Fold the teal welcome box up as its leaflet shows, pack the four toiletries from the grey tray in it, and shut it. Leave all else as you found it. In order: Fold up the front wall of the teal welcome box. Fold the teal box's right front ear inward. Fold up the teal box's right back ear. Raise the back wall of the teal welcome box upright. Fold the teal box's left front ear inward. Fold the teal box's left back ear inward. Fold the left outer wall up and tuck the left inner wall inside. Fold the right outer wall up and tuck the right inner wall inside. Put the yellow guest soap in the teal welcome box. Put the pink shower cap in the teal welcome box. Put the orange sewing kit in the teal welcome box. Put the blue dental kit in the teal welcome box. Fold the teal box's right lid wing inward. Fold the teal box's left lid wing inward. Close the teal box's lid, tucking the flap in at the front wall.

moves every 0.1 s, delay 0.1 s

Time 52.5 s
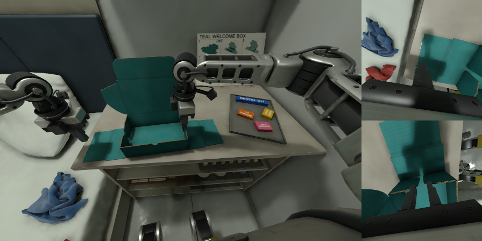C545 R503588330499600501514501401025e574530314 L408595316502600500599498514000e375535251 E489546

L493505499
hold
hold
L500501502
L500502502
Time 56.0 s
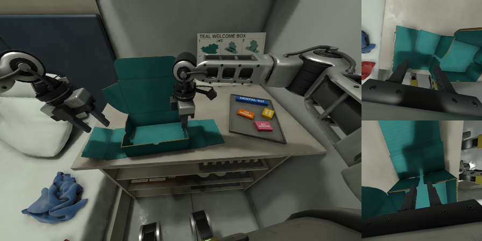C545 R503587330499600501514501401025e573530314 L432579320524597503596475515060e378532259 E489546

L526499505499501505500
L527503505499501507500
L526508505499501509500
L524512505498501510497
L519513505498500511500
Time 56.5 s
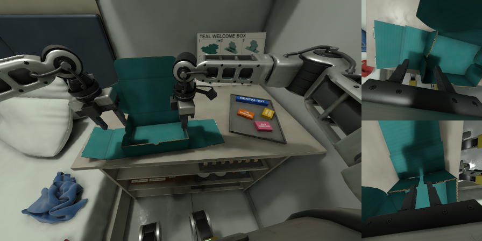C545 R503587330499600501514501401025e573530314 L446581322510599501598490514060e388530272 E489546

L513512503499500511500
L507508502500500507500
hold
hold
hold
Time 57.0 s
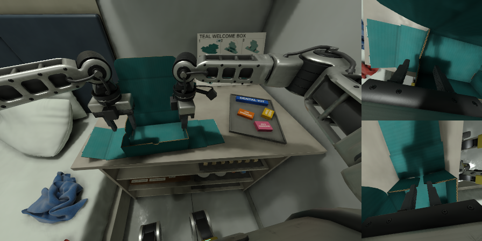C545 R503587330499600501514501401025e574530314 L449584323499600501599500514057e393530278 E489546

hold
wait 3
L500502502499500500500
hold
hold
hold
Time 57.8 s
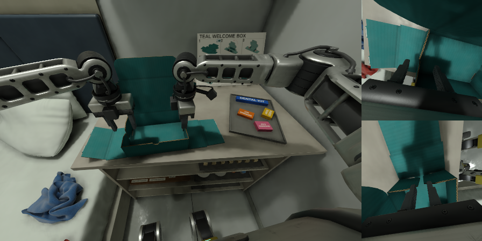C545 R503587330499600501514501401025e574530314 L449584323500600500599500514057e393530278 E489546

L487493499500500499497
L472487497500500499471
L459491495500500498500
L452500494500500497480
L448508493500500497500e474503463
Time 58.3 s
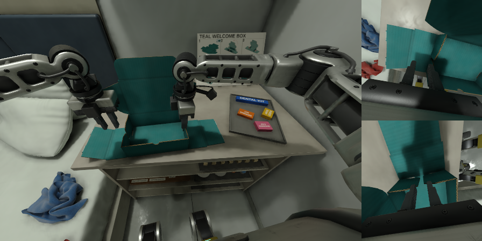C545 R503587330499600501514501401025e573530314 L433581321503600500599497514006e383530267 E489546

L448514493500500498494e478503465
L451524493500500500500
L456532494500500503500
L464533495499500504500
L473528497499500504500
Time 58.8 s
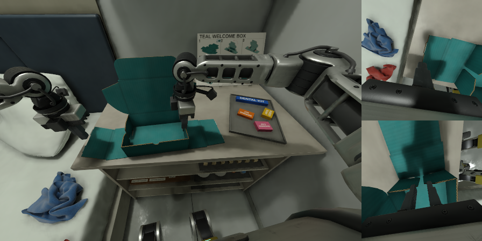C545 R503587330499600501514501401025e574530314 L409594317502600500599498514000e375534253 E489546

L484516499
hold
L500501501
hold
hold
hold
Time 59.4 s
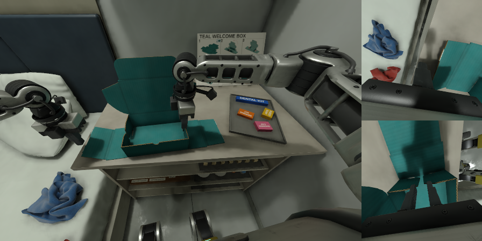C545 R503587330499600501514501401025e574530314 L405598317500600500599500514000e375535252 E489546

L502509502
L504517503
L505517502
L505512502
L508507502
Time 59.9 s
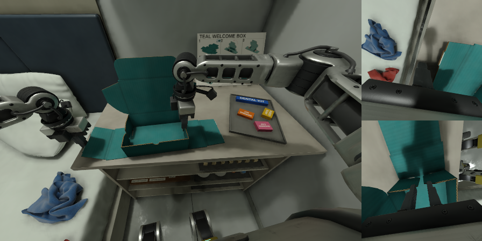C545 R503587330499600501514501401025e574530314 L407604317500600500599500514000e376537253 E489546

L510503502
L511501502500501497500
L507500502500501494500
L503498501501500487500
L502496501503500480500
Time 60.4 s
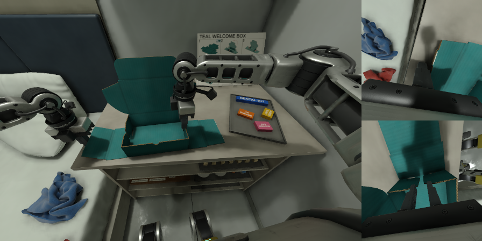C545 R503587330499600501514501401025e574530314 L410603318509600501599491513000e375538253 E489546

L501496501504500476500
L502496501504500474500
L503494502504500473500
L504491502504500475500
L505490502503500481500e500512494
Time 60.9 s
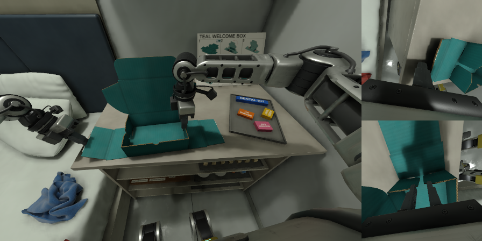C545 R503587330499600501514501401025e574530314 L411600318553584507584446511000e373541244 E489546

L507491503502500486500e502519494
L507492502501500490500e504524495
L506492501e503516498
L507491501499500502500
L510488503499499508500
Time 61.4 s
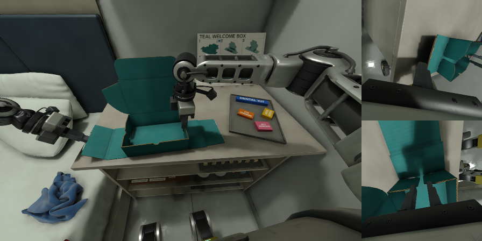C545 R503588330499600501514501401025e574530314 L415595318564576509575435510000e374548242 E489546

L512487503498500513510
L513486503497500516500
L514484503497500517523
L516481504497500516500
L518480504498500515522
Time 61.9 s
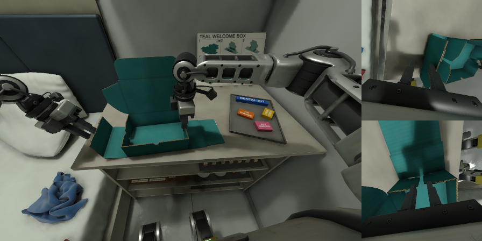C545 R503588330499600501514501401025e574530314 L423585319538592505591462513047e375544249 E489546

L521481505498500513500
L524484505498500511505
L527489505499500507500
L529494505499500505500
L529499505498500506500
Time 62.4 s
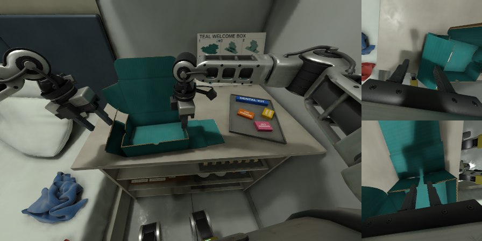C545 R503588330499600501514501401025e574530314 L435578321523597504596476513059e381541262 E489546

L529504506498500507500
L528509506498501509500
L525513505498500511500
L520515504498500512500
L513513503499500511500
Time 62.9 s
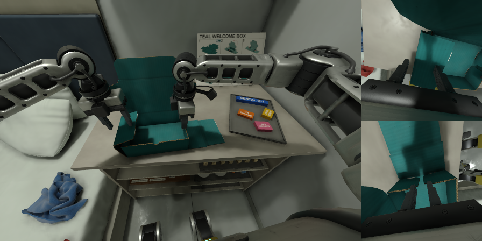C545 R503588330499600501514501401025e573530314 L448582323505600501599495514060e392541276 E489546

L506507502499500506500
hold
L500502501
hold
L502504501500500500493
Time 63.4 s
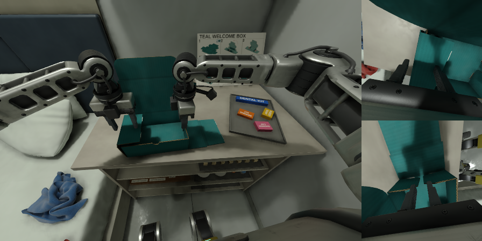C545 R503588330499600501514501401025e573530314 L450584323500600500599500514060e395541278 E489546

L508511503500501501500
L511519503499501504485
L504523502498500508500
L496523501498500511491
L493522500498500510500
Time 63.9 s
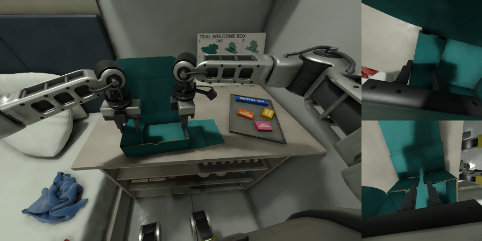C545 R503588330499600501514501401026e574530315 L451592324489599499598511513036e400543282 E489546

R502513500 L495518500499500506490
L495510500499500503490
L497507500499500501490
L496504500
L496502500499500501490
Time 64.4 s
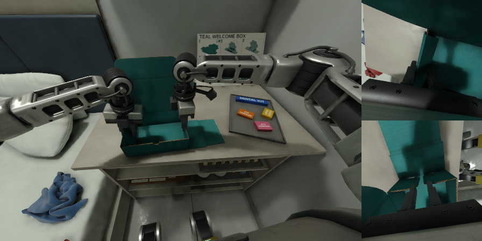C545 R503588330499600501514501401025e573530315 L449594324484599498598516513025e400543282 E489546

L496501500499500501490
L497500500500500501490
L497500500500500502490
L497500500499500502490
L497500500499500502490
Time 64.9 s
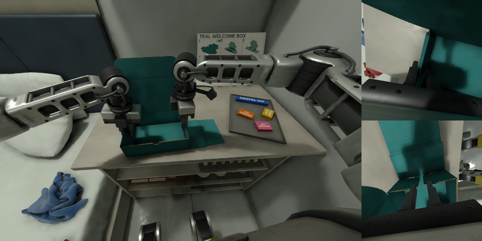C545 R503587330499600501514501401025e574530314 L449594323485599498598515513019e399543281 E489546

L498501501499500503491
L498501501499500503500
hold
hold
hold
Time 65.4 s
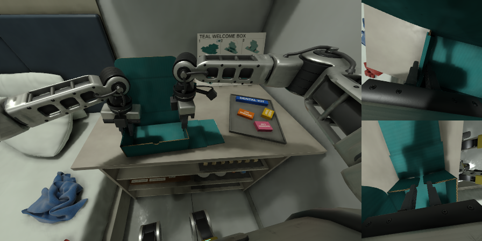C545 R503588330499600501514501401025e574530314 L448594323485599498598516513017e399543281 E489546

hold
L498504505509501502510
L497507509519503502504
L497508511523503503500
L496509511524503502500
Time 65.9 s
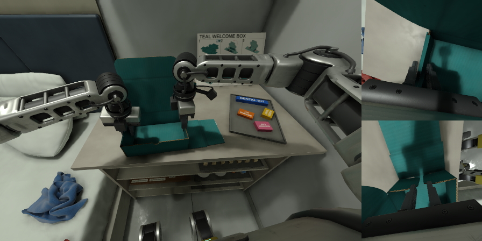C545 R503587330499600501514501401025e573530315 L448595326484597520598514513021e395544278 E489546

L495509511524503501500
L496510510522503501488
L496511507514501501500
L498515505
L498518503
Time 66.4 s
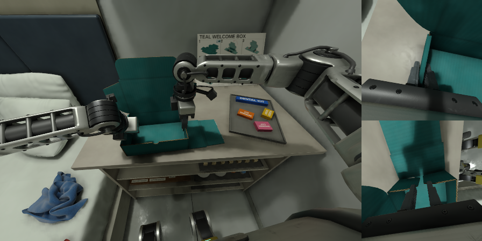C545 R503588330499600502514502401026e573530315 L447597329487586549599508512013e389547272 E489546

L498520502
L497521502499499503496
L497521501498499503504
L497520500
L497522500
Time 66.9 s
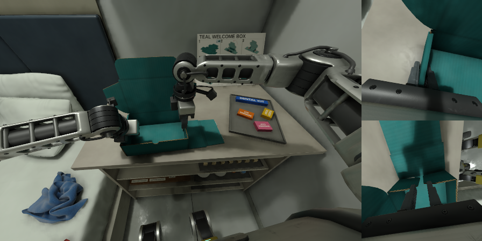C545 R503588330499600502514502401026e573530315 L447600330488586550599507512013e389548271 E489546

L497522500
hold
hold
hold
hold
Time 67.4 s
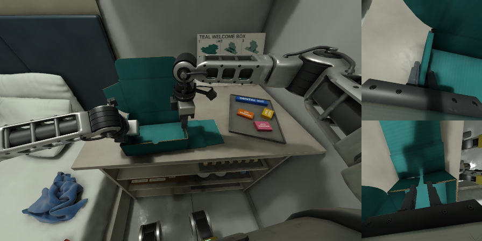C545 R503588330499600502514502401026e573530315 L447600330487586550599508512013e389548271 E489546

hold
L497522500
L497524500
hold
hold
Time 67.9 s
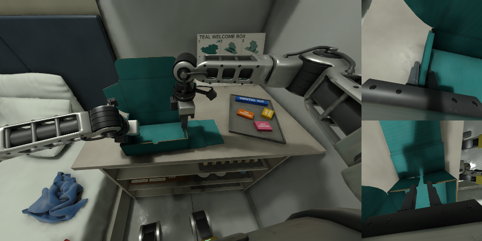C545 R503588330499600502514502401026e573530315 L447601330487586549599508512013e389548272 E489546

hold
R502500498
R504488496498497499500
R513482495499485500500
R523482499499473500494
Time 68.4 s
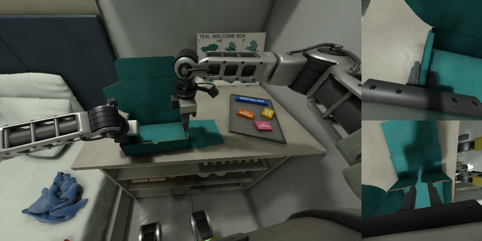C545 R506583328500600501523501403028e576528314 L447601330488586549599507512013e389548271 E489546

R529492501499466499500
R530501502499464500495
R533508505500463500500
R535512508500462500494
R536518510499462499500
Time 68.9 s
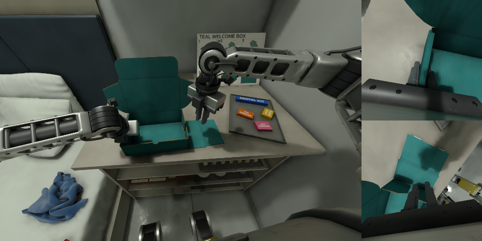C545 R523583329499600501578501438010e591529307 L447601330488586549599507512013e389548271 E489546

R537523513499462499497
R538526515500462500500
R538526516500463500495e524505481
R534524514500467500500
R527519511500474499500
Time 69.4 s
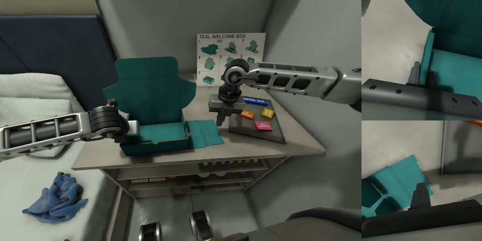C545 R543595335499600500600501500000e604534297 L447601330488586549599507512013e389549271 E489546

R515512507500485499500
hold
hold
hold
R499501502499500500500
R499503502
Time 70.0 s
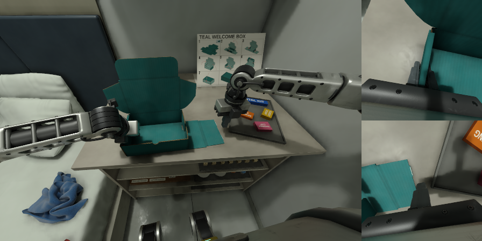C545 R547598336500600500599500513000e605534296 L447601330488586549599507512013e389549271 E489546

R499510501500501500500
R498518500500502500500
R497519500
R496514501
R493508500
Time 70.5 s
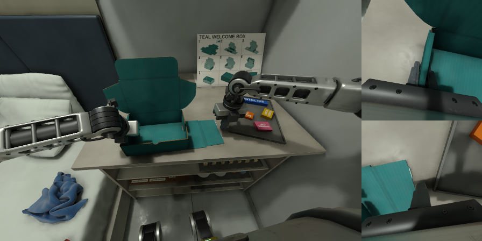C545 R546604336500600500599500511000e604537296 L447601330488586549599507512013e389549271 E489546

R490503500
R490502500499500502500
R494500501499500505500
R495498501498499513500
R495497500497499521500
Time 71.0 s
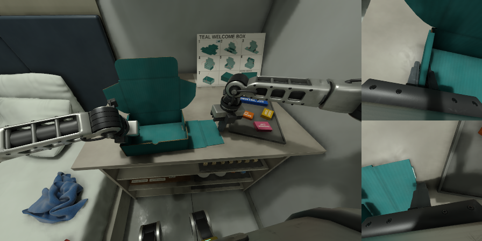C545 R544604336496600500599504511000e606537295 L447601330488586549599507512013e389549271 E489546

R494496500496500526500
R494495500496500528500
R492493500496500528500
R491491500496500526500
R489489500497499523500
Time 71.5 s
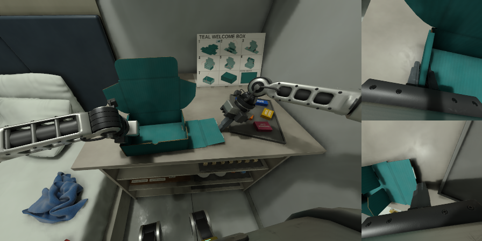C545 R543601336451587495587549510000e614539284 L447601330488586549599507512013e389549271 E489546

R487488500498499518500
R487489500
R489490500500501501500
R488490500500500495500
R487488500500500490510
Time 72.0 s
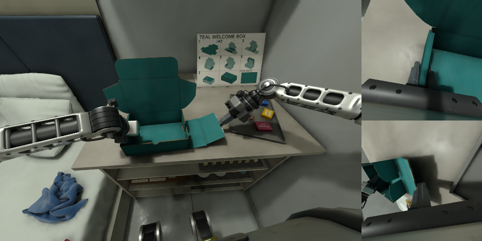C545 R538595335436577493576564509000e615539283 L447601330488586549599507512013e389549271 E489546

R486487500501500485509e490490516
R485486500502500483531e487486520
R484482500502500482500e485487521
R482480500502500483535
R478481499502500485500
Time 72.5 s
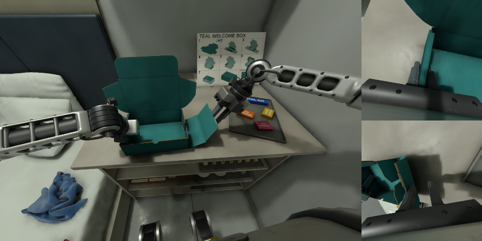C545 R531585334460591495591540511044e608532293 L447600330488586549599507512013e389548271 E489546

R473485498502500487506
R472489498501500491500
R470494498500500494500
R470499498500500494500
R469503498501500493500
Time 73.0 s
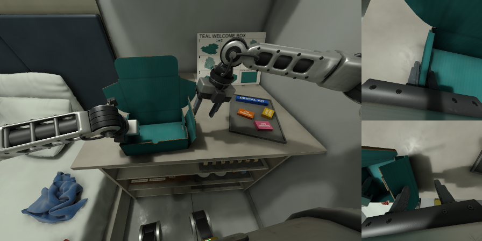C545 R517577332477597498597524511059e593528306 L447600330488586549599507512013e389548271 E489546

R470508498501500490500
R473513499501500488500
R478515499501500488500
R483514500501500490500
R490509501501500493500
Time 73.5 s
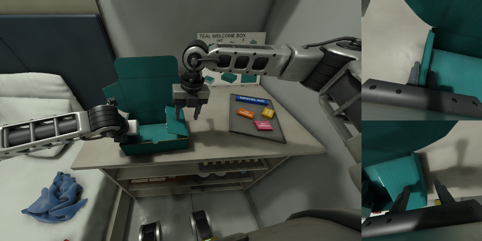C545 R504582331496600500599504512059e574526314 L447600330488586549599507512013e389548271 E489546

hold
hold
R500503502
hold
hold
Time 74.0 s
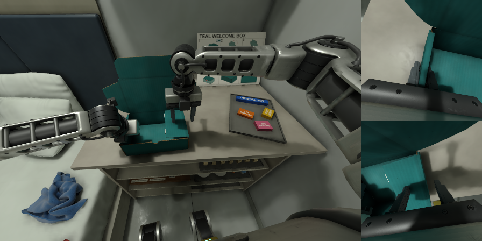C545 R502583331500600501599500511060e572526315 L447600330488586549599507512013e389548271 E489546

R494510502499500499492
R489519502500499497483
R494524502501499492500
R502524503501500489492
R506522503501500490500
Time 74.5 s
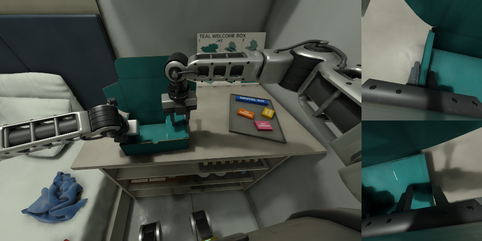C545 R500589331508600501599492512038e565528317 L447600330488586549599507512013e389548271 E489546

R505521502501500493492
R506514502500500496500
R503508501499500498490
R503503502
R504501502500500499490
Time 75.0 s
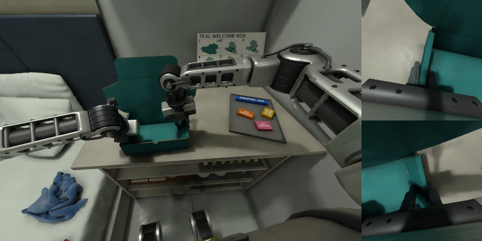C545 R503594331516599502598484512026e564529317 L447600330488586549599507512013e389548271 E489546

R504499502500500498490
R504499502500500497490
R503499502500500497490
R502499502500500497491
R501500501500500497492
